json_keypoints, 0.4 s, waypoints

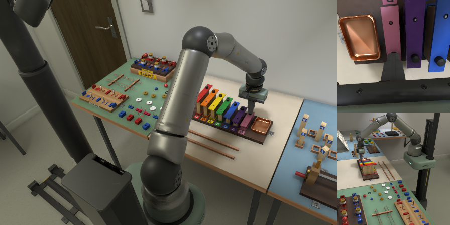R 608 -74 72, 1 0 -100, 1 100 0, 0. Base. Camera -235 -284 810, 59 48 -65, 55 -83 -12
{"arm": {"points": [607.3, -73.1, 192.2, 608.2, -83.5, 72.2, 608.5, -63.5, 72.2]}, "base": [0.0, 0.0, 0.000]}

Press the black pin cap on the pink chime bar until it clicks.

{"arm": {"points": [606.3, -68.3, 235.9, 605.8, -78.6, 115.9, 606.0, -58.5, 115.8]}, "base": [0.0, 0.1, 0.000]}
